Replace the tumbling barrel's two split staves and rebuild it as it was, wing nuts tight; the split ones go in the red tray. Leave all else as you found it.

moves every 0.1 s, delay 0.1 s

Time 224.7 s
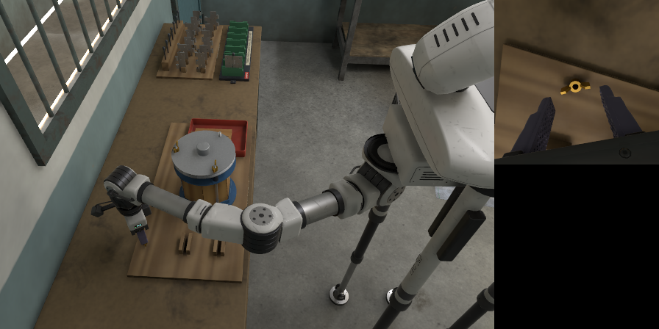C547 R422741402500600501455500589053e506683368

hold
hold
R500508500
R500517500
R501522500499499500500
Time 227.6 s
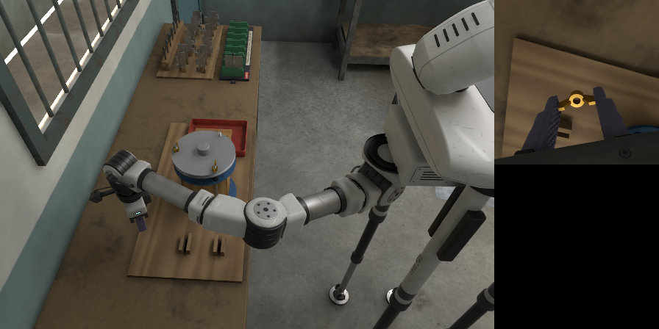C547 R426722405499600500460500592039e508673367

R519445522500509499500
R524449527500510499500
R528454532500511499500e504480505
R531460536500511500500
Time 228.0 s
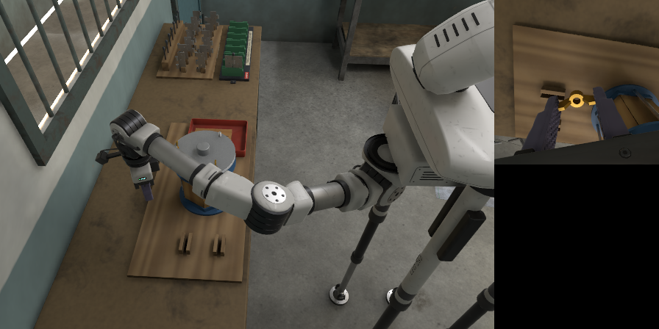C547 R435700416500600500473500596039e510662369

R534466540500511500500
R536471542500512500500
R538476544500512499500
R539483546500511499500
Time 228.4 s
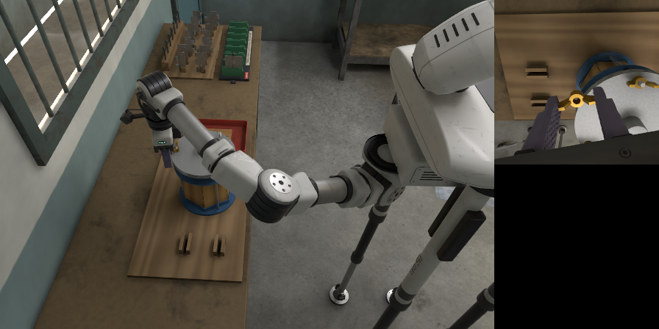C547 R450688433499600500490500599039e511656372

R540488547500510499500
R541493548501509500500
R541498547501507500500
R539504546500505500500
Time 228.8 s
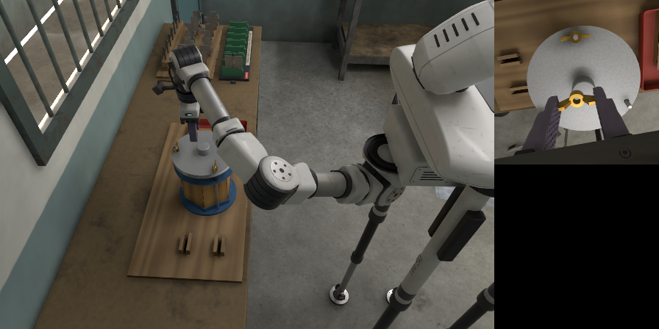C547 R467684452499600500503500600039e511652377

R535509542500504499500
R526513531
R516514519
R507510509501500500500
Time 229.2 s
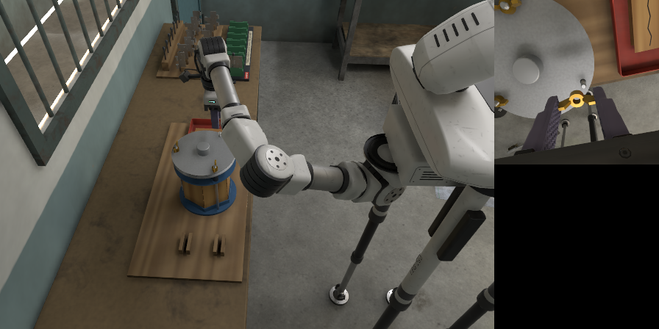C547 R479689466500600500506500600039e508652383

hold
hold
hold
R500510499
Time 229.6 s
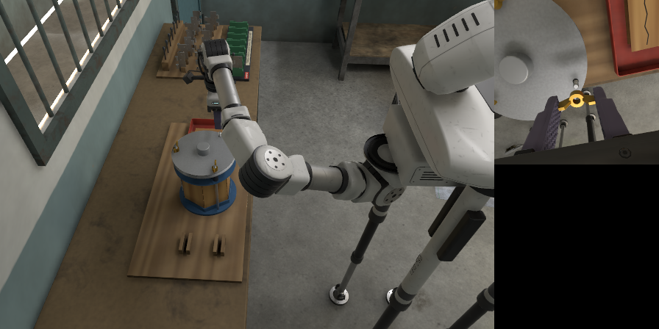C547 R479690467500600500506500600039e508652383

R499519499
R499520499
R500515500
R500513500
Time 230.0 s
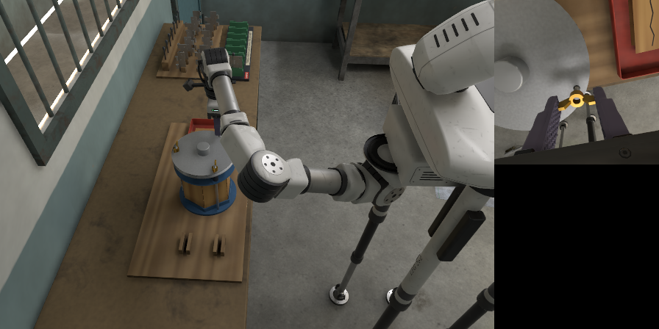C547 R479697466500600500506500600039e507655382

R500512500500504500500
R500508500500523500500e495513499
R500503500500544500500e493517501
R499502500500556500500
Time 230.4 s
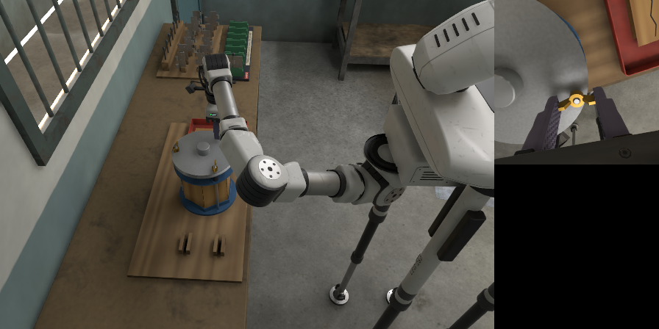C547 R479700466500600500537500593039e505660382

R499503500500555500500
R499502499500535500500
R499502499500514500500
hold
